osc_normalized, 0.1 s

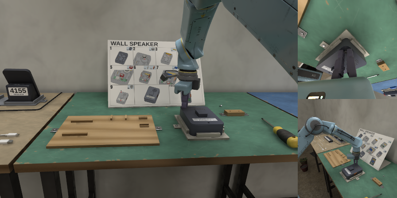R 645 -94 861, -1 -1 -100, 71 -71 0, 8. Base. Camera 79 264 1091, 89 -34 -31, -35 -94 3

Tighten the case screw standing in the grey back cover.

[-0.006, -0.006, 0.000, 0.001, -0.005, -0.286, 0.99, 0.000, 0.000, 0.000]
